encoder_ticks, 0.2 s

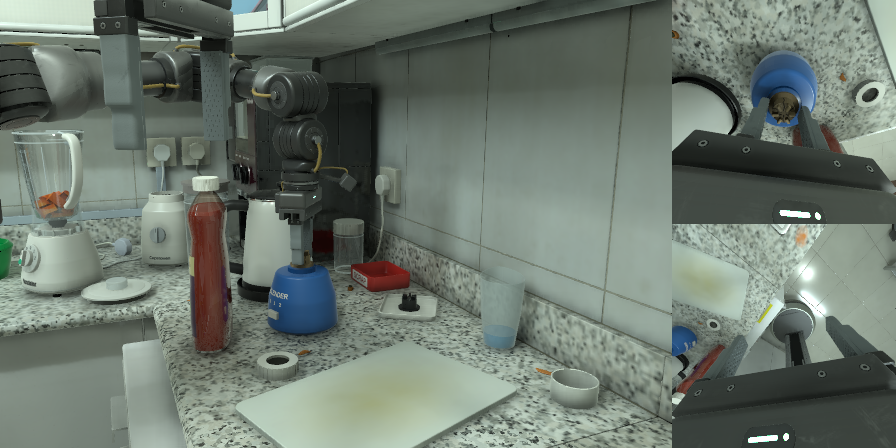R joints 143 -7 -137 86 -38 56 -172, 527 -20 381, 0 0 -100, 0 -100 0, 110. L joints 110 73 -119 103 -80 3 122, 422 538 135, 0 0 -100, 4 -100 0, 42. Torso joints 843. Base. Camera 771 -411 397, -28 94 -20, 96 29 0
3673,1965,495,3022,1621,2682,86,110,3301,2880,699,3223,1142,2086,3431,42,843,0,0,2048

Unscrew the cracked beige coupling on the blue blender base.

3676,1965,494,3019,1620,2688,84,110,3344,2875,647,3229,1156,2096,3118,42,840,0,0,2048
